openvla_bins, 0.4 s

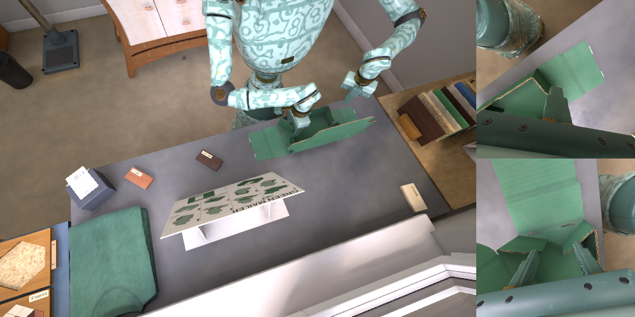R 231 -130 906, 0 39 92, -27 -89 37, 61. L 456 -244 893, -1 38 93, 87 45 -18, 0. Base. Camera 872, 0 -37 -93

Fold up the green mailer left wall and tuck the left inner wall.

128 128 128 128 128 128 142 188 141 159 130 92 41 1 128 128 128
